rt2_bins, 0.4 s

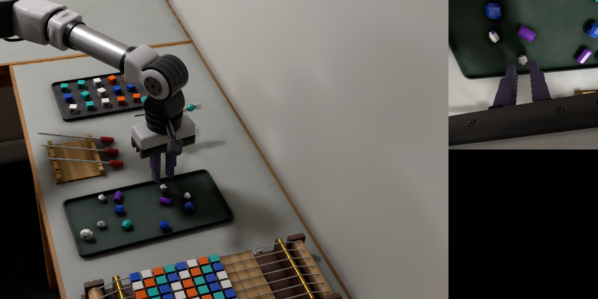R 730 -85 44, 0 0 -100, -100 0 0, 19. Base. Camera 279 -969 930, 43 64 -64, 86 -50 7

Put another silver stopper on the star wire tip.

0 127 127 119 127 126 130 212 128 128 128
